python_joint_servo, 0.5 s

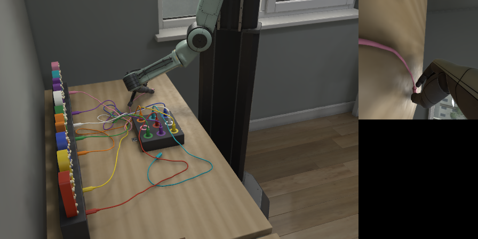R joints 77 8 53 -65 -79 54, -52 -375 18, -68 42 -60, -56 -83 5, 10, tips 19 36 149, 21 76 150, 8 53 90, -13 48 80. Torso joints 827. Base. Camera 1432 187 840, -82 -22 -53, -26 97 -1
arm.servo_j([1.346, 0.138, 0.922, -1.142, -1.383, 0.948])
arm.gripper.move(0.010)
arm.move_thumb(0.019, 0.036, 0.149)
arm.move_index(0.021, 0.076, 0.150)
arm.move_middle(0.008, 0.053, 0.090)
arm.move_ring(-0.013, 0.048, 0.080)
torso.move(0.827)
base.move(0.000, 0.000, 0.000)

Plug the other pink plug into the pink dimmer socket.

arm.servo_j([1.343, 0.168, 0.848, -1.152, -1.376, 0.977])
arm.move_thumb(0.020, 0.036, 0.149)
arm.move_index(0.021, 0.077, 0.150)
